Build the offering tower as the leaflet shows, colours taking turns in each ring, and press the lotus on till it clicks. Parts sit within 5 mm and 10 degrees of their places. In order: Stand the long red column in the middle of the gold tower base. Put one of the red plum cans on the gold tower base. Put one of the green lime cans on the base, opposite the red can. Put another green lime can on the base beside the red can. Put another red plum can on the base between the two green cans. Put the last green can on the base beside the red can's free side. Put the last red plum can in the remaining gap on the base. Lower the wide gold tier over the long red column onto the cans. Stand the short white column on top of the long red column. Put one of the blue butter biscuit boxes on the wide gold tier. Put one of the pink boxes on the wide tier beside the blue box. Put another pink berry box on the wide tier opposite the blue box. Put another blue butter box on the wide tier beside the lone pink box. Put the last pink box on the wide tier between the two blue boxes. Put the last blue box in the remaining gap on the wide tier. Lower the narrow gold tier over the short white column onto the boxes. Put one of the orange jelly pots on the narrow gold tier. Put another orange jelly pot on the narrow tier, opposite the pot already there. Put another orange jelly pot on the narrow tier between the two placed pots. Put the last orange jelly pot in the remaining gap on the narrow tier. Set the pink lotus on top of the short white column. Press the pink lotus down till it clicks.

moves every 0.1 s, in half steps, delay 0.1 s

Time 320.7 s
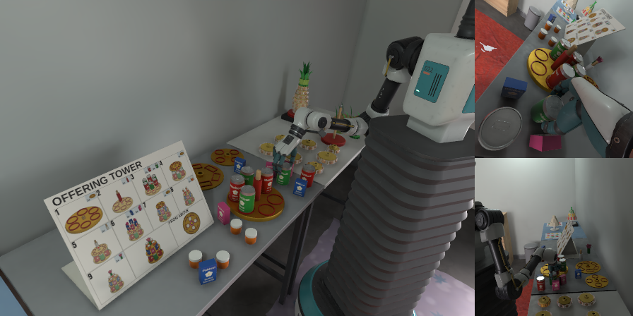C530 R557661514500600500425500434057t515510625i524583626m506582626r490540566l479539560e651623551

Rt500504500i500495500m500495500
Rt500504500i500495500m500494500
Rt500504500i500495500m500494500
Rt500499500i500494500m500499500
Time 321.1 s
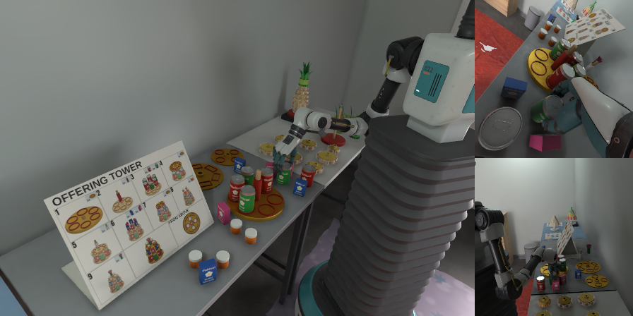C530 R557661514500600500425500434048t515513625i524577626m506576626r490540566l479539560e651623551

Rt500505500i500498500m500498499r500500499l500500499
Rt500514498i499496499m500494498r500500497l501501498
Rt501522496i499493498m500491497l501500497
R502492498i499491498m500490497r500500497l501500497
R500478496498500500500t501521496i499488498m500488497r500500497
